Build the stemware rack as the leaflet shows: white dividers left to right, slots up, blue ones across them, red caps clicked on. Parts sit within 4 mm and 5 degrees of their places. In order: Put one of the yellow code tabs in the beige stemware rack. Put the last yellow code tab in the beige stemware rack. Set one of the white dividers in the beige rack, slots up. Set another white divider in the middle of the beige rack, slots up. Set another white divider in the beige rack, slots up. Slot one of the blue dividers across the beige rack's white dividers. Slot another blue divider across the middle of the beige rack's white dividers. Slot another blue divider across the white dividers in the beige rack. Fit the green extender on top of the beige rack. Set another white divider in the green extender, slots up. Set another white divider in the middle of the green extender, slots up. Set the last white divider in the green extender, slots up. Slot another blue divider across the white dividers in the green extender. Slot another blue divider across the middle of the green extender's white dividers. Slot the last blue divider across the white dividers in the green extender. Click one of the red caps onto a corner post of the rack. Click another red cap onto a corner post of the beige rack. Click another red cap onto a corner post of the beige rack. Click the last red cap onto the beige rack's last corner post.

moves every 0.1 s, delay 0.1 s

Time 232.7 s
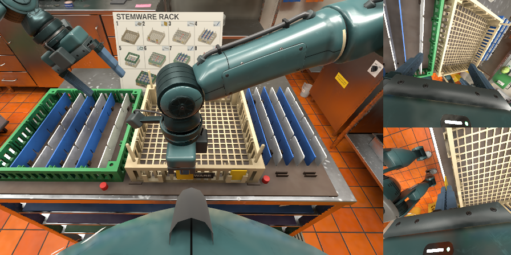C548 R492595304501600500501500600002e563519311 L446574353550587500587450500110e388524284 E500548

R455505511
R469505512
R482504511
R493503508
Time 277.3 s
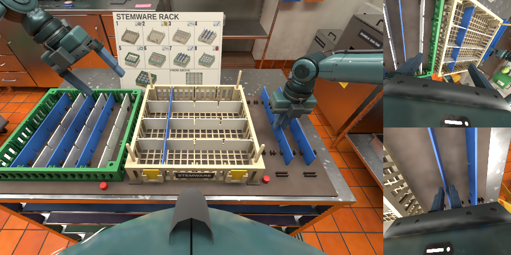C548 R574615354500600500600500500015e610531295 L446574353550587500587450500110e388524284 E500548

hold
hold
hold
hold
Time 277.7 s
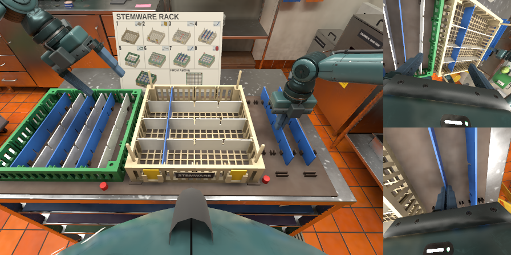C548 R574615354500600500600500500002e610531295 L446574353550587500587450500110e388524284 E500548

hold
R500493500
R500483500
R500468500e503484495
R499455500e502477494
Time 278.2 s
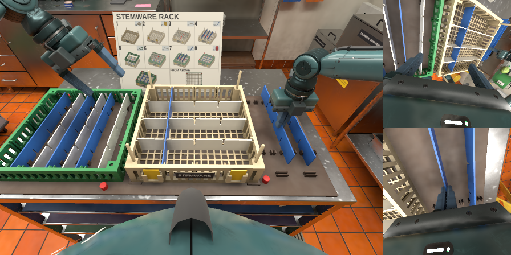C548 R574612354500600500600500500002e611529294 L446574353550587500587450500110e388524284 E500548

R494447499
R488445498
R478448497
R467454495
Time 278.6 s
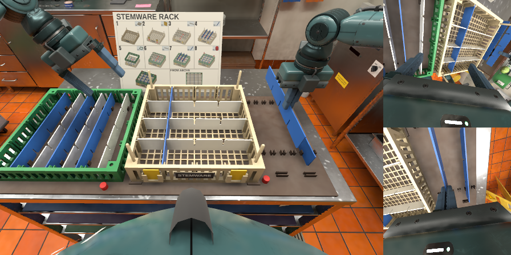C548 R571589353500600500600500500002e611520291 L446574353550587500587450500110e388524284 E500548

R457465494e480479509
R450475493e474481513
R445486492e471487515
R443494491e468491516
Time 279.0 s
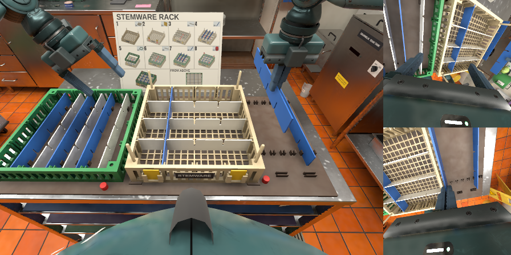C548 R553573351500600500600500499002e603511295 L446574353550587500587450500110e388524284 E500548

R442498491e465493517
R442499492e462495516
R443501492e460497515
R444503492e459499513
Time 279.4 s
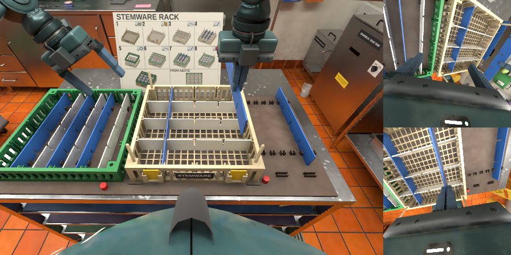C548 R527571347500600500600500500002e587507302 L446574353550587500587450500110e388524284 E500548

R453511493501500500500
R466523494502500500500
R481535497502500501500
R493542499503500501500e494516507
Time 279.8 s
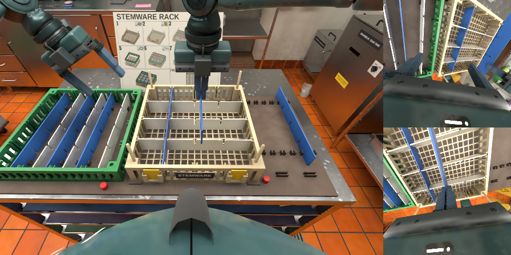C548 R507577343501600501600499499002e571509307 L446574353550587500587450500110e388524284 E500548

R499534500e498511504
R500521500
R500509500501500500500
hold
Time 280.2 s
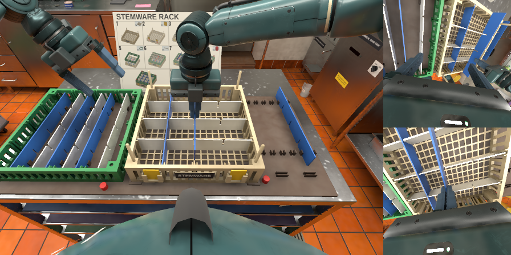C548 R505591343500600504600500499002e569515309 L446574353550587500587450500110e388524284 E500548

R501500500
hold
hold
hold
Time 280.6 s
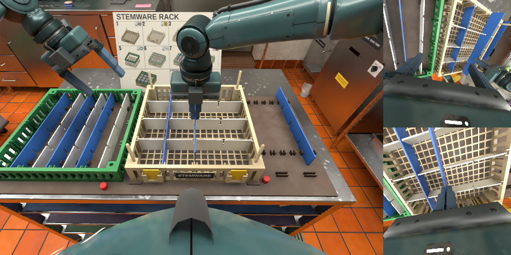C548 R505592343500600505600500499002e570515310 L446574353550587500587450500110e388524284 E500548

R500503500
R500506500
R499507500
R499505500
R500504499
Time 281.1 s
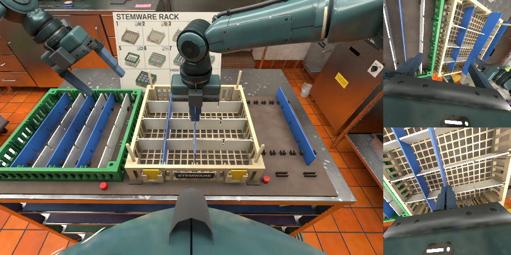C548 R505594343500600504600500499002e569516310 L446574353550587500587450500110e388524284 E500548

R501504499
R501504500499500500500
R500505500
R499507500498500500500
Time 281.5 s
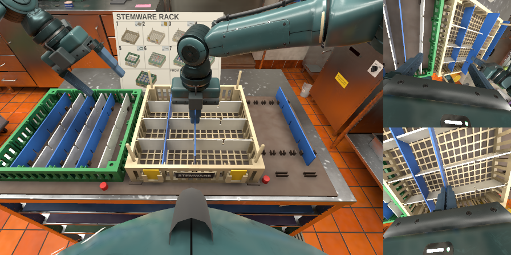C548 R505596343500600504600500499002e569517310 L446574353550587500587450500110e388524284 E500548

R500510501498500500500
R500513501498500500500
R500516501
R500516500
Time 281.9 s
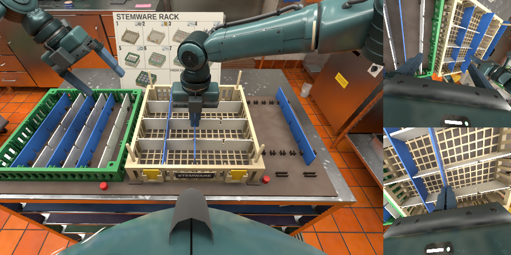C548 R505600343500600501600500499002e568521311 L446574353550587500587450500110e388524284 E500548

R500515500
R500512500
R500507500
R500503500
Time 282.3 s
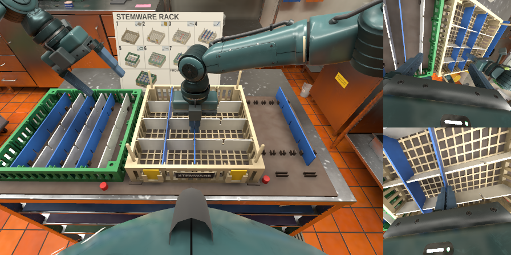C548 R505607343500600501600500499002e567525312 L446574353550587500587450500110e388524284 E500548

hold
hold
R500500500500500500513
Re498498500
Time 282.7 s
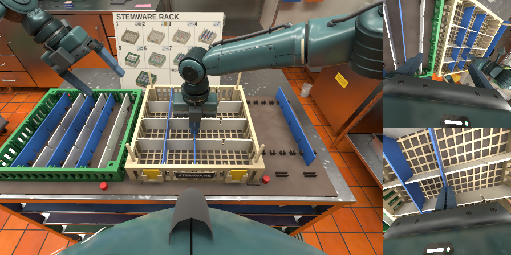C548 R505608343500600501600500499002e567525312 L446574353550587500587450500110e388524284 E500548

hold
hold
hold
hold
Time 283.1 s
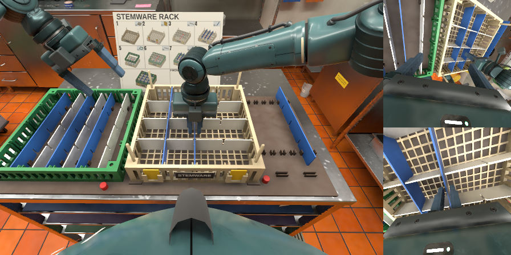C548 R505608343500600501600500499015e567524312 L446574353550587500587450500110e388524284 E500548

R500493500
R502484500
R508475501
R516472502
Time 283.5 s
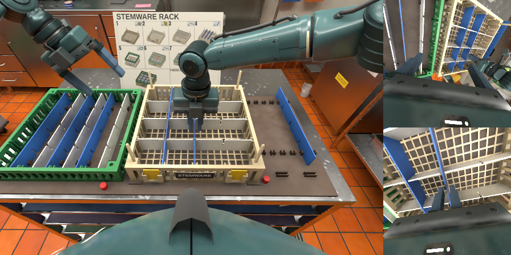C548 R506603343500600501600500499015e568523312 L446574353550587500587450500110e388524284 E500548

R532481504e526486492
R546493505e535491490
R554501506e541499488
R557504507e542503486
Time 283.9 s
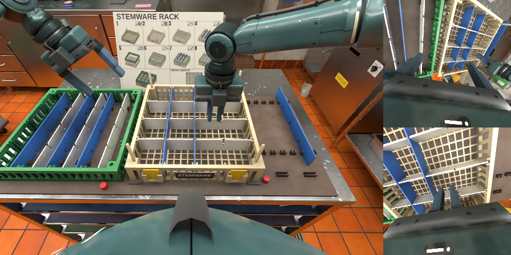C548 R521596345500600501600500499015e580517308 L446574353550587500587450500110e388524284 E500548

R558505507e539503484
R557505507e536504483
R557505507e533505482
R557505507499500499500
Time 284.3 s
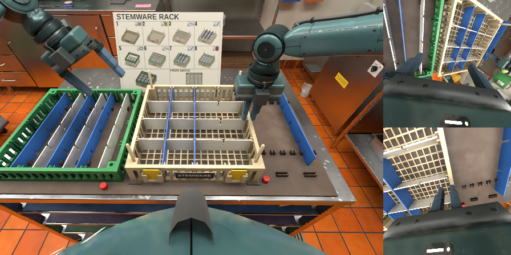C548 R547599349500600501600500499015e598519301 L446574353550587500587450500110e388524284 E500548

R557505507
R557505506
R556505506500500500500e522506482
R553505507e517505485
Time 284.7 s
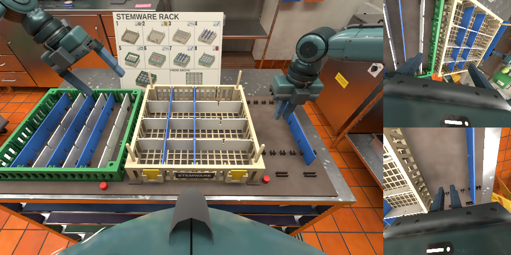C548 R573601351500600500600500499015e611522293 L446574353550587500587450500110e388524284 E500548

R541507506e511506490
R528510503
R514513502
R504514501
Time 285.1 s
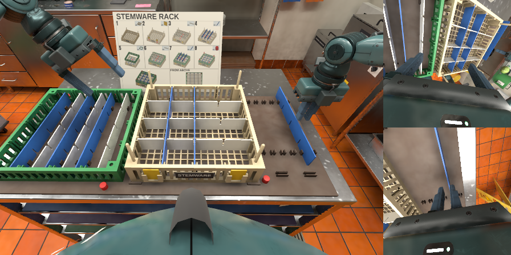C548 R589604353500600500600500499015e616525288 L446574353550587500587450500110e388524284 E500548

R500509501
hold
hold
hold
R500507500
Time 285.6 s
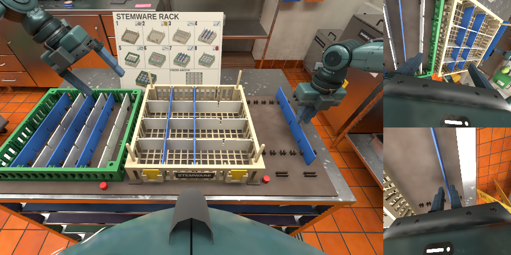C548 R589608354500600500600500499015e616527289 L446574353550587500587450500110e388524284 E500548

R500514500
R500517500
R500516500
R500509500
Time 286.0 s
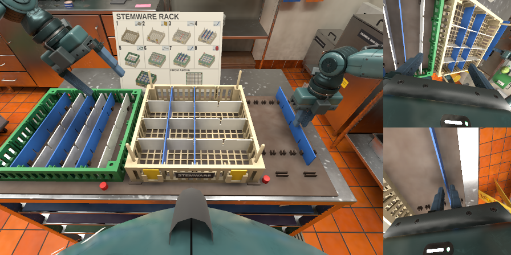C548 R589613354500600500600500500015e616529289 L446574353550587500587450500110e388524284 E500548

hold
hold
R500500500500500500485
hold
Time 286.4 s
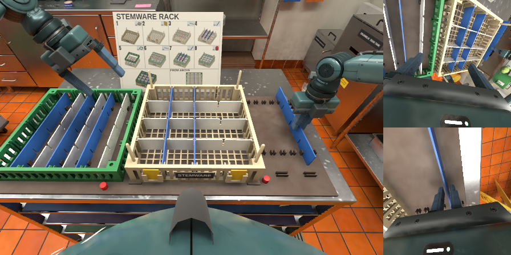C548 R589615354500600500600500500015e616530290 L446574353550587500587450500110e388524284 E500548

hold
hold
hold
hold
R500493500
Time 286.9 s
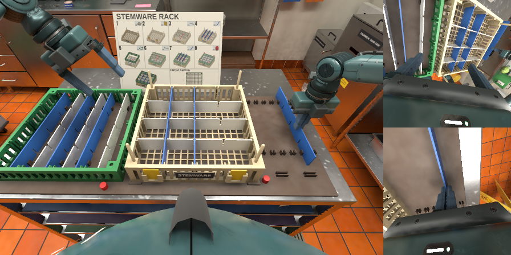C548 R589615354500600500600500500002e616530290 L446574353550587500587450500110e388524284 E500548

R500484500e501489497
R500470500
R499458500
R496450499
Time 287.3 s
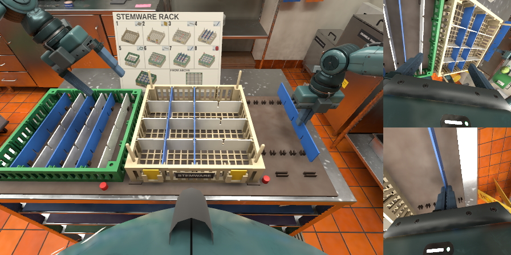C548 R589608354500600500600500500002e616527289 L446574353550587500587450500110e388524284 E500548

R490447498
R480449497e495477498
R471453496e490476502
R461463494e487481506
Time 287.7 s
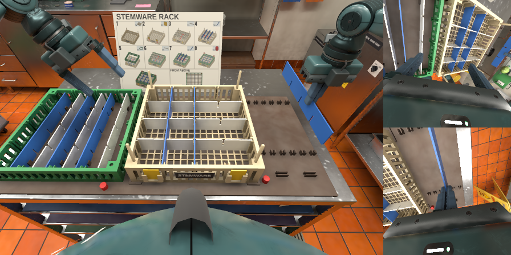C548 R583583353500600500600500499002e615515286 L446574353550587500587450500110e388524284 E500548

R454473492e484484509
R448483492e480486513
R445491492e477489515
R444497491e474491517
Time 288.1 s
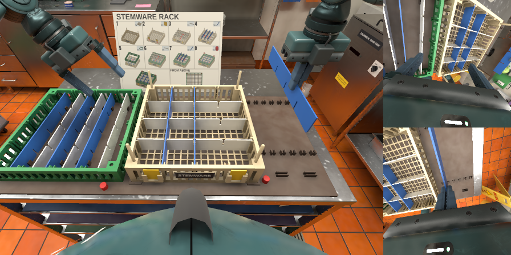C548 R565572350500600500600500499002e609510290 L446574353550587500587450500110e388524284 E500548

R445500491e472492517
R445501491e469493517
R447504491e468495516
R457513493
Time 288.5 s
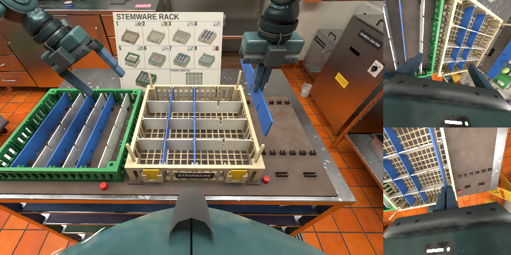C548 R540571346500600500600500499002e596506297 L446574353550587500587450500110e388524284 E500548

R470524495502500501500
R484535498503500501500
R494540499503500500500
R499533500e498511505
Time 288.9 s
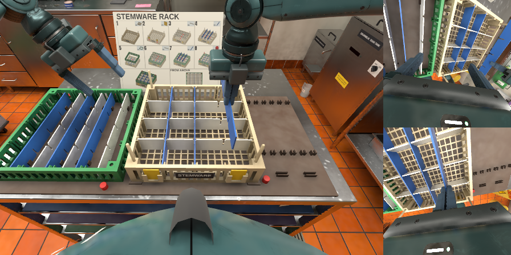C548 R525584343500600503600500499002e587511304 L446574353550587500587450500110e388524284 E500548

R500520500501499500500
R500508500
R501502500
hold
